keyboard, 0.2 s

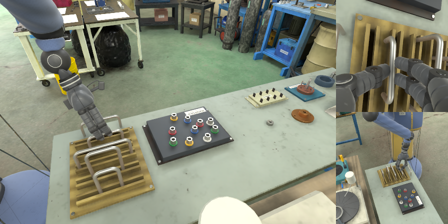R -227 486 493, 37 91 -19, 37 -34 -86, 4, tips 0 -14 176, 15 13 178, -15 12 178. Camera 562, -1 63 78, 100 1 0

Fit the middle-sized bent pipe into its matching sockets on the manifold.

> a1 r11 x4
